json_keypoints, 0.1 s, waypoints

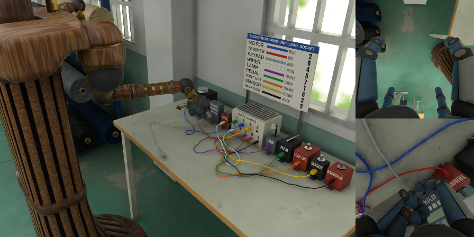R 770 -48 842, 53 -4 -85, 85 -6 53, 0, tips 0 32 125, 13 0 167, -1 -29 69, -14 0 167. L 400 650 1162, 0 0 -100, 67 -74 0, 195, tips 0 110 179, 110 0 179, 0 -110 179, -110 0 179. Base. Camera -351 -1149 1640, 57 69 -45, 77 -64 -2
{"right": {"points": [707.3, -43.2, 944.2, 762.0, -47.1, 837.0, 778.9, -48.3, 847.5], "thumb": [0.0, 32.1, 125.4], "index": [13.5, -0.2, 167.1], "middle": [-0.7, -28.8, 68.6], "ring": [-13.7, -0.5, 167.3]}, "left": {"points": [399.4, 650.7, 1281.5, 471.8, 570.3, 1162.0, 327.2, 730.0, 1161.1], "thumb": [0.0, 109.7, 178.8], "index": [109.8, 0.0, 178.8], "middle": [0.0, -109.7, 178.9], "ring": [-109.8, 0.0, 178.8]}, "base": [0.0, 0.0, 0.000]}

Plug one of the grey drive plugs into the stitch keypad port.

{"right": {"points": [712.6, -43.2, 946.7, 766.3, -48.2, 839.0, 783.3, -49.3, 849.4], "thumb": [0.0, 32.5, 124.2], "index": [-1.2, -0.1, 156.9], "middle": [0.6, -25.8, 59.1], "ring": [1.2, -0.2, 156.6]}, "left": {"points": [399.9, 650.7, 1281.7, 471.8, 569.9, 1162.1, 327.8, 730.2, 1161.3]}}
